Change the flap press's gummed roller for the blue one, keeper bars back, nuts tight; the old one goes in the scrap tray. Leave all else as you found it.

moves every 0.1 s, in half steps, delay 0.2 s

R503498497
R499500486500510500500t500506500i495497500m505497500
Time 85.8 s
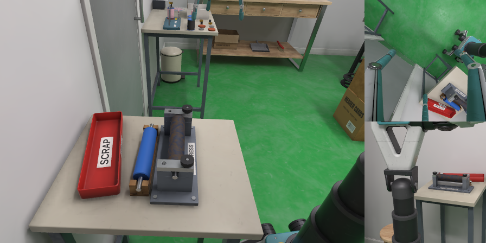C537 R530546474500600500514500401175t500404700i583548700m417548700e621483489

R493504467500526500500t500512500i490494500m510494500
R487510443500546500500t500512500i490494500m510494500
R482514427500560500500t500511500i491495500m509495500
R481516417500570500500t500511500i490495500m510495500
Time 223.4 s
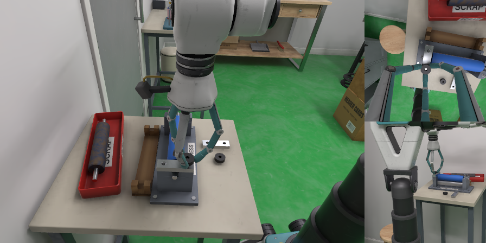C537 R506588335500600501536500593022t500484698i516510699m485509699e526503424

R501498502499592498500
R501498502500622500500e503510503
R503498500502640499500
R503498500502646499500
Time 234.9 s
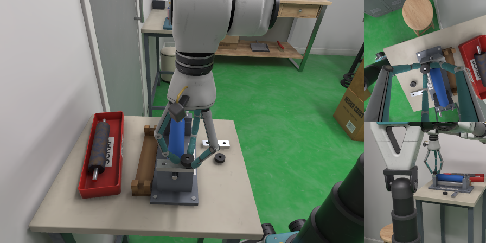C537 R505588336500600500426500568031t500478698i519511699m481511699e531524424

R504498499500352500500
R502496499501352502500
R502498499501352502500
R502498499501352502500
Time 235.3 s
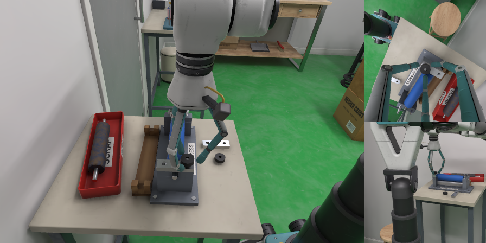C537 R505589336500600500400500491037t500475699i522512700m478513699e530519424

R503498497502352499500e495476504
R503498497502352499500
R502498499502352499500
R503498497500352500500
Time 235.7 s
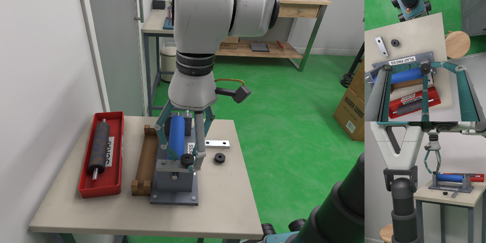C537 R505589336499600500439499420037t500475699i522512700m478513699e529516425

R503498497500352500500e497476505
R504498499501350502500
R502498499501350502500
R502496499501352502500
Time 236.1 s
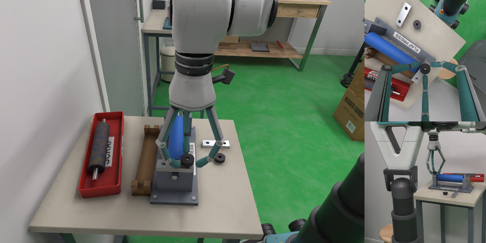C537 R505589336500600500518500402037t500475699i522512700m478513699e528512425

R502498499500352500500
R502498499500352500500e498480504
R503498497500352500500
R503496497500352500500
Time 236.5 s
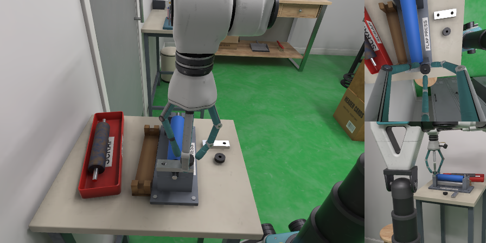C537 R505589336500600500585500448037t500475699i522512700m478513699e527509425

R503498497501352502500
R502498499501352502500e498484501
R502498499500352500500
R502498499500360500500
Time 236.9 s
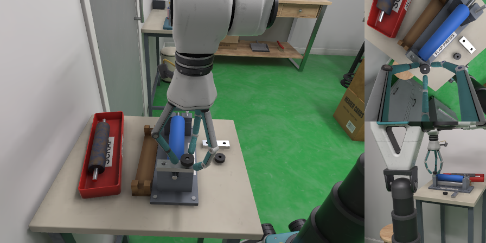C537 R505589336500600500596500528037t500475699i522512700m478513699e527506424

R502498499500398500500
hold
R504498499500478500500
hold
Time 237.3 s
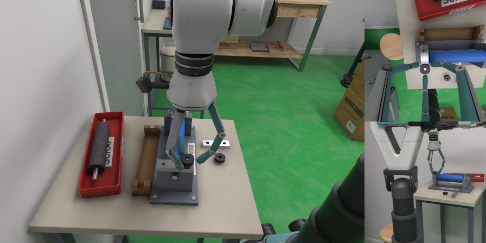C537 R505589336500600500549500587037t500475699i522512700m478513699e526504424

hold
hold
R503498497500504500500t500504500i495498500m503498500
R503498497500508500500
R503498497500510500500t500504501i495498500m503498501
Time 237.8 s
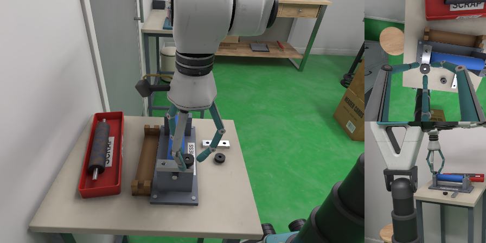C537 R506589336500600500540500592037t500475699i522512700m478513699e526504424

R500498497500510500500t500504501i496497500m503498501
R502498499500510500500t500505500i496497500m504498500
R502498499500518500500t500500499i500499500m505497500
R503498497500554500500m505497499e502502506
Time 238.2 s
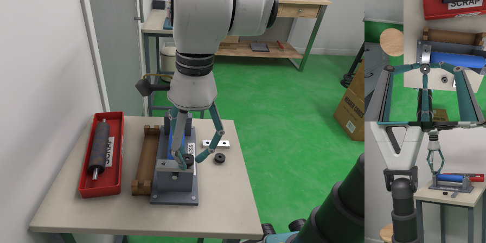C537 R506589336500600500544500590028t500479700i517510700m481511700e527504424

R503498497500596500500t500508498i491495497m507496498
R502498499500628500500t500520494i476488491m519489492
R502498499500642500500t500524492i469485487m525483488e503512503
R503498497500646500500
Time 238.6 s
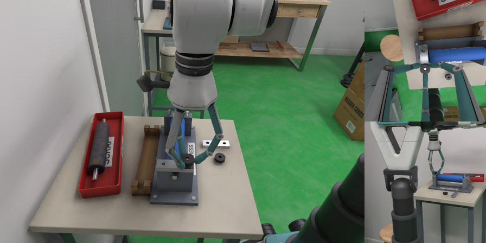C537 R506589336500600500565500576025t500480699i518508700m485510700e527504424

R503498497500648500500m525481487
R503498497500648500500t500522492i470487487m526481487
R503496497500648500500i469487486
R503496497500648500500t500523492i468486486m527480487e503516500
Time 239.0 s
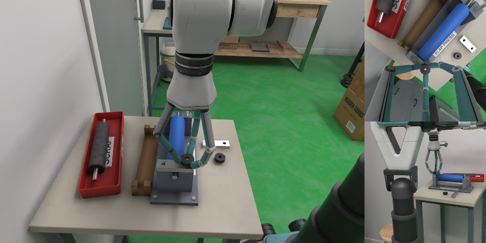C537 R505589336500600500600500506022t500483699i516507700m486510699e527507425

R503496497500650500500i467486486m528479486
R503498497500650500500t500524491i467486485m529479485
R503498497500648500500i466486484
R503498497500648500500t500525491i465485484m530478484e504516502
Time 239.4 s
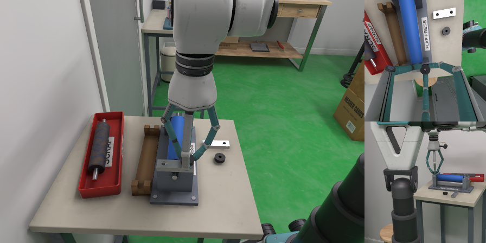C537 R505589336500600500571500430022t500483699i515508699m485510699e527510425

R502496499500648500500m531478484
R502496499500648500500t500526490i464485483m532477483
R502498499500648500500m533477482
R502498499500648500500t500527490i463484482m533476482
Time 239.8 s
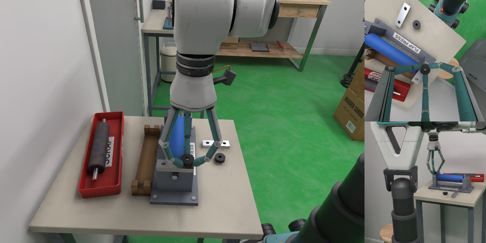C537 R506589336500600500496500400022t500483699i515508699m485509699e528513425

R502496499500650500500i462483482m534476481e505520503
R502496499500650500500t500528489i461483481
R502496499500648500500i460483480m536475480
R502498499500648500500
